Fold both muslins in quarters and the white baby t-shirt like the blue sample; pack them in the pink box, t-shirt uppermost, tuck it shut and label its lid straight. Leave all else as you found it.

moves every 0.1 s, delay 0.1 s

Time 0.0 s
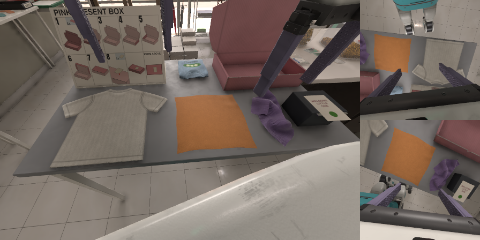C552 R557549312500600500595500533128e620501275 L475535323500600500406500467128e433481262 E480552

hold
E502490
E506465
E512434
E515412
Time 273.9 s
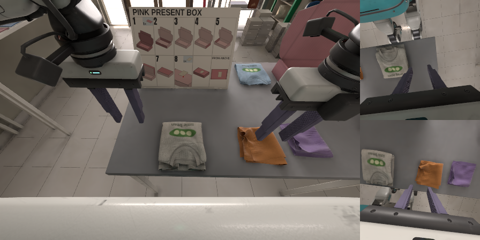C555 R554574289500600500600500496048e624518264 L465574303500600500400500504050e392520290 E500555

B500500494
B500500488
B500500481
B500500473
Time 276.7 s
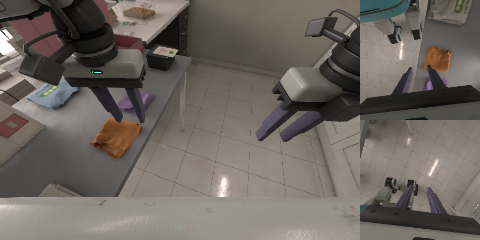C555 R554574288500600500600500495048e624518264 L465574303500600500400500504050e392518290 E500555

B500500442
B500500447
B500500453
B500500458
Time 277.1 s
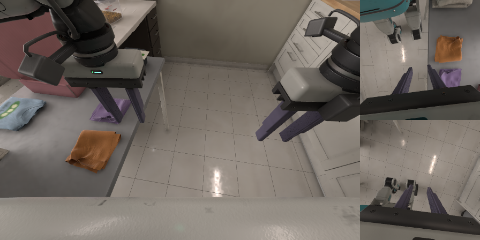C555 R554574288500600500600500495048e624518264 L465574303500600500400500504050e392518290 E500555

R499500501 L499500500 B500500464
B500500470
B500500477
B500500484
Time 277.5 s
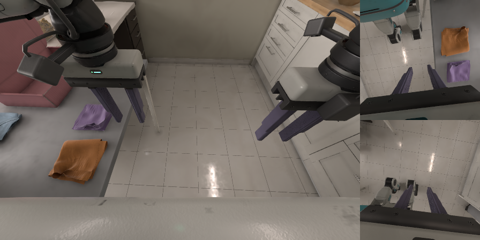C555 R554574289500600500600500495048e624518264 L465574303500600500400500504050e392518290 E500555

R500500500500499500500 L499500499 B500500490
hold
L500500500
hold
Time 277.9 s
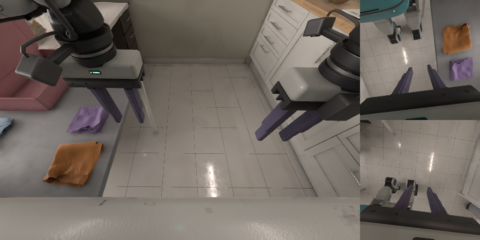C555 R554574289500600500600500496048e624518264 L465574303500600500400500504050e392518290 E500555

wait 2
B502500500
B508500500
B515500500
B523500500
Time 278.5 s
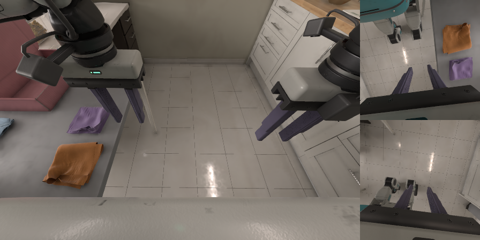C555 R554574289500600501600500496048e624518266 L465574303500600500400500504050e392518291 E500555

B530500500
B537500500
B544500500
B550500500
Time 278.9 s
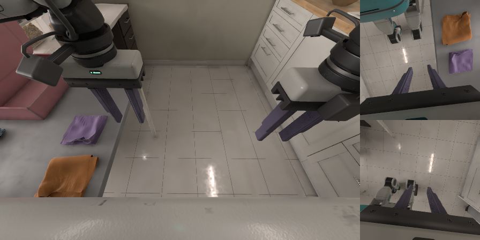C555 R554574289500600501600500496048e624518267 L465574303500600500400500504050e392518293 E500555

B554500500
B558500499
B562500499
B566500500
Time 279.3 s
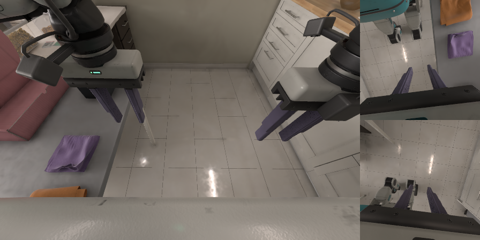C555 R554574289500600500600500496048e624518268 L465574303500600500400500504050e392518294 E500555

B568500500
B569500500
B570500500
B570500500
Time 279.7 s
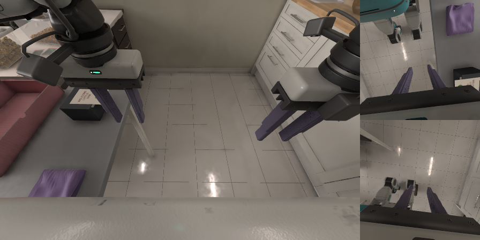C555 R554574289500600500600500496048e624518268 L465574303500600500400500504050e392518294 E500555

B569500500
B566500500
B563500500
B560500500
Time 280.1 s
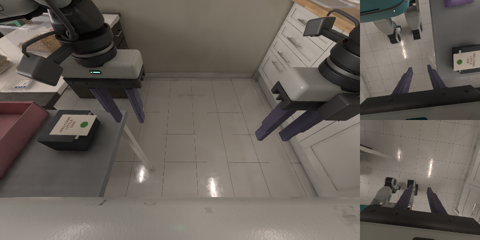C555 R554574289500600500600500496048e624518268 L465574303500600500400500504050e392518293 E500555

B557500499
B552500499
B545500500
B539500500
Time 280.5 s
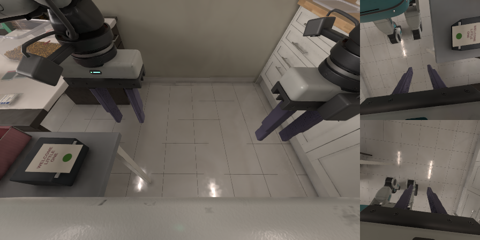C555 R554574289500600500600500496048e624518266 L465574303500600500400500504050e392518292 E500555

B533500500
B526500500
B519500500
B511500500
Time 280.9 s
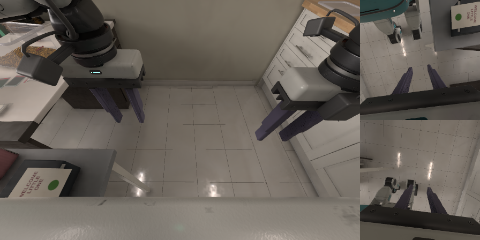C555 R554574289500600500600500496048e624518265 L465574303500600500400500504050e392518291 E500555

hold
B500500504
B500500510
B502500517
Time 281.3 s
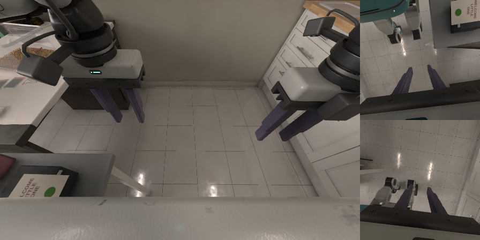C555 R554574289500600500600500496048e624518265 L465574303500600500400500504050e391518290 E500555

B503500523
L499500500 B503500530
B503500536
R499500500 B503500542
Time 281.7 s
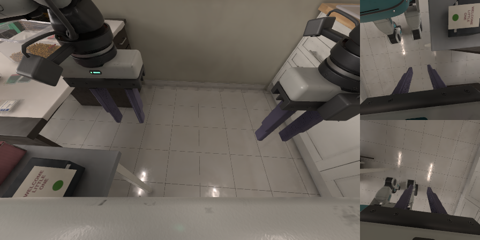C555 R554574289500600500600500496048e623518266 L465574303500600500400500504050e390518288 E500555

B503500547
B504500553
B505500558
R500500501 B505500562
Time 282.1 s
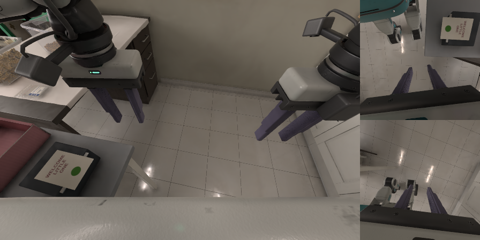C555 R554574289500600500600500496048e623518268 L465574303500600500400500504050e390518288 E500555

B505501566
B505501570
L499500500 B506500574
B506500577
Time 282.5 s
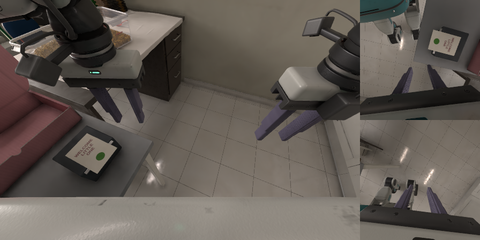C555 R554574289500600500600500496048e623518269 L465574303500600500400500504050e389519287 E500555

R500500500 B506500579
B506501580
B506501582
B506501583
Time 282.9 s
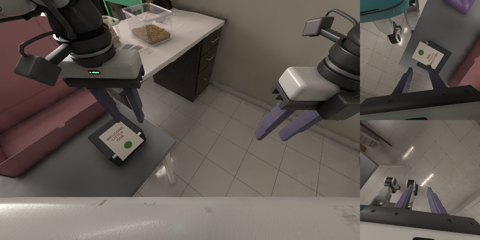C555 R554574289500600500600500496048e622518269 L464574303500600500400500504050e389519287 E500555

B506500583
B506500582
B506500581
B506501580
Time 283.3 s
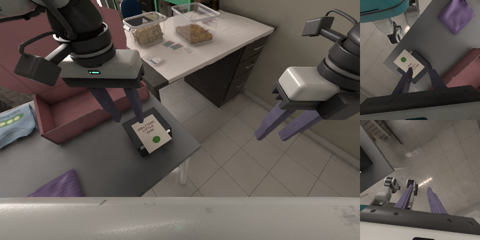C555 R554574289500600500600500496048e622518269 L464574303500600500400500504050e389519287 E500555

B506501578
B506500576
B506500573
B505500569
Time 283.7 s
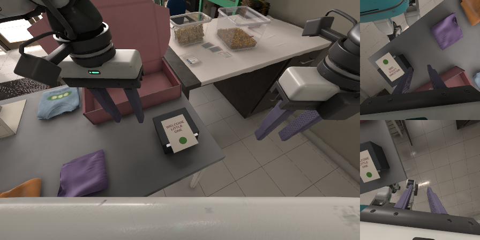C555 R554574289500600500600500496048e622518269 L464574303500600500400500504050e389519287 E500555

B505501565
B505501561
B504500557
B503500552
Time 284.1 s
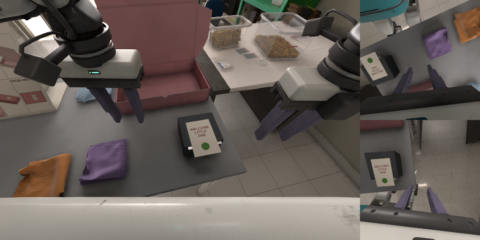C555 R554574289500600500600500496048e623518267 L464574303500600500400500504050e390519288 E500555

B503500546
B503500540
L501500500 B503500534
B503500528
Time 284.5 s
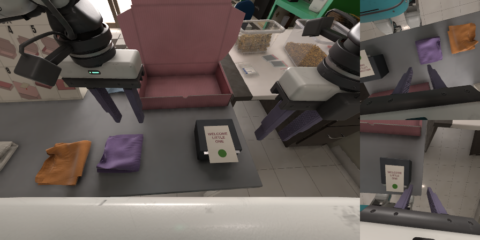C555 R554574289500600500600500496048e623518266 L464574303500600500400500504050e391519289 E500555

B502500521
R501500499 B501500515
L501500500 B500500509
hold
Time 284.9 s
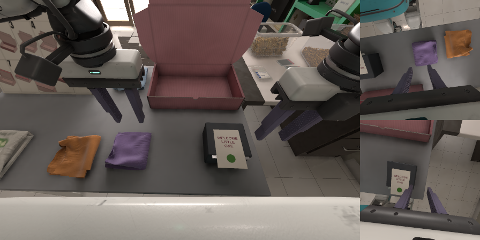C555 R554574289500600500600500496048e624518265 L465574303500600500400500504050e392518290 E500555

hold
R499500500500500500497 L499500500500500500496
R496500500 L498500500
R493500500 L496500499
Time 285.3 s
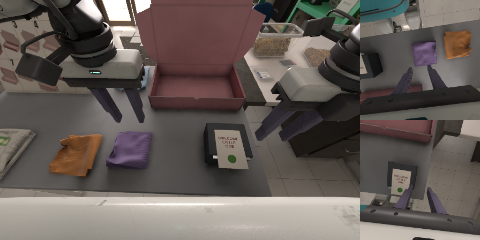C555 R553574289500600500600500496048e624518265 L464574303500600500400500504050e391519290 E500555

R490500501 L494500499
R487500501 L491500498
R483500501 L489500498
R479500501 L488501498
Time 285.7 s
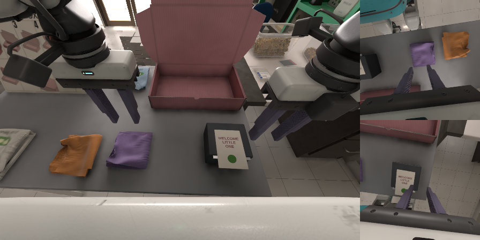C555 R548574289501600500600499496045e619516271 L461574302500600500400500504046e388519287 E500555

R476501501 L486501498
R473501502 L484501497500501500500
R470500502e475487521 L482502497
R467501502500501501500 L481503496
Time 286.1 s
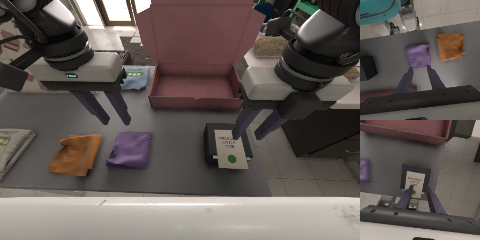C555 R536574290501600500600499496045e610511280 L454575301500600500400500505046e382521282 E500555

R465501502 L481503496
R464501502 L481503496
R464501502 L481504495
R465502502 L482504495
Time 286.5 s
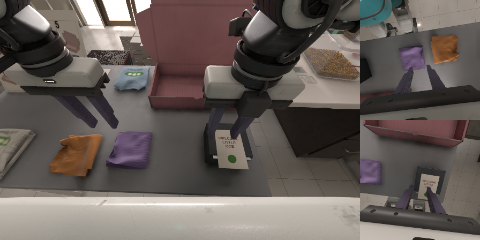C555 R520575291500600500600500495045e595508290 L445576299500600500400500505046e376524275 E500555

R465502502500501501500e466493514 L484504495
R465502502e467493511 L484505495
R465503502 L484505495500501501500
R463505502 L485506494
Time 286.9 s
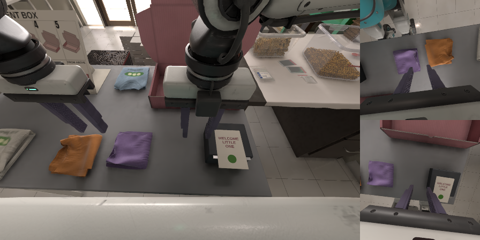C555 R504575292500600500600500494045e579505296 L438578297500600500400500505046e371526268 E500555

R461507502500500502500 L485508494500500501500
R459510502 L484510493500500502500
R458513503501500502500 L485511493
R459516503501500503500e464505504 L486513493500500501500
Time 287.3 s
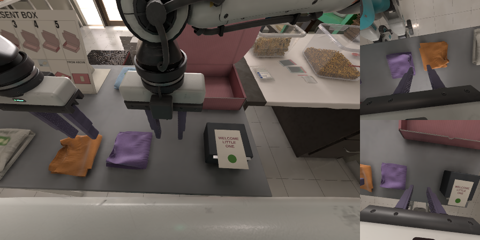C555 R486580293499600500600501494045e562507300 L431582294498600501400498506046e367529261 E500555

R462518502 L487514493500500501500
R467520502500500502500 L489516494500500502500
R472521502500500502500 L491517495
R482520502500500502500 L493518496500500501500
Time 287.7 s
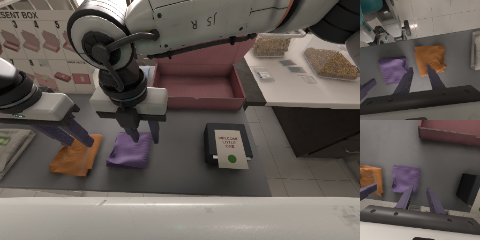C555 R472589294496600500600504494045e548512301 L426589291496600500400496505046e364532255 E500555

R489519501501500502500 L496517498500500501500
R495519500 L498517499500500501500
R498519500 L500518500
R500519500500500501500 L500519500
